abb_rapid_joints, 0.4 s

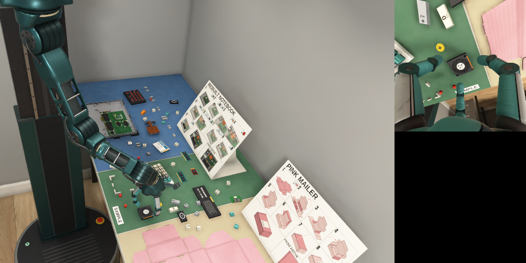R joints -31 18 69 40 -88 90, 389 268 54, 0 0 -100, 50 -87 0, 77, tips 0 -47 153, 40 23 152, -40 23 152. Torso joints 829. Base. Camera 1201 -146 1139, -65 46 -61, 48 87 14
MoveAbsJ [-31.0,18.4,69.5,40.0,-87.6,89.7], vmax, fine, tool0;
g_MoveTo 77.0;
Set_thumb [0.0,-47.4,152.7];
Set_index [40.3,23.3,152.4];
Set_middle [-40.2,23.2,152.5];
Set_torso [828.5];
Set_base [0.0,0.0,0.0];

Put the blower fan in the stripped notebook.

MoveAbsJ [-28.7,17.8,69.3,40.0,-87.2,89.0], vmax, fine, tool0;
Set_thumb [0.0,-47.8,152.3];
Set_index [40.1,23.0,152.4];
Set_middle [-40.1,23.0,152.4];
Set_base [-0.2,0.0,0.0];
